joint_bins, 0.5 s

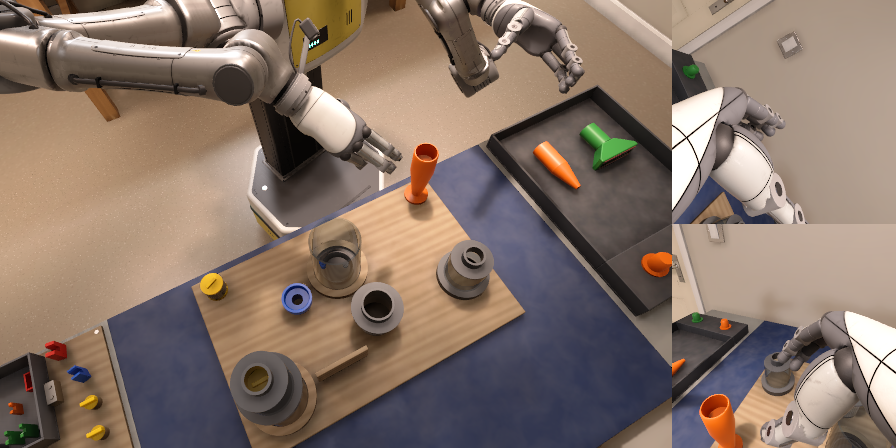R joints -31 118 48 125 -88 35 -102, 492 -218 1068, 19 55 -81, 98 -16 12, 69, tips 12 8 134, 26 94 136, 6 93 135, -11 43 71. L joints 43 14 -26 138 -1 -83 132, 593 26 1151, 51 -86 11, -86 -49 16, 104, tips 9 10 133, 25 -112 135, 6 -113 135, -11 -113 131. Torso joints 585. Camera 787 -549 1626, -36 29 -88, 67 74 -3

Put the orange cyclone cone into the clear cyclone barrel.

90 194 144 88 187 116 68 171 128 128 128 128 128 128 128 128 128 128 128 128 128 128 127 128 127 127 128 255 128 128 128 128 128 128 128 128 128 128 128 128 128
